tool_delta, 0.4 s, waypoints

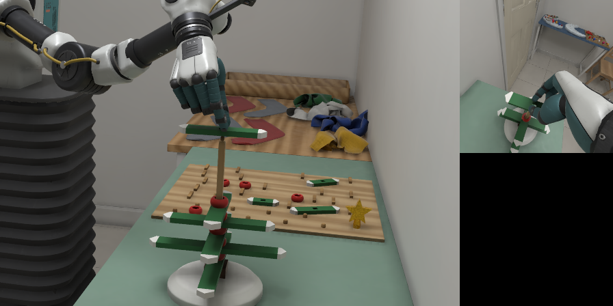R 2 222 976, 36 93 -4, -14 1 -99, 2, tips 15 34 124, 16 59 125, 7 45 63, -10 43 56, -22 42 51. Base. Camera 513, 1 27 96, 100 -5 0

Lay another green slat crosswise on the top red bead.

R482501545500500500498t502515495i502486495m500500500r500500500l501499501 B500500500
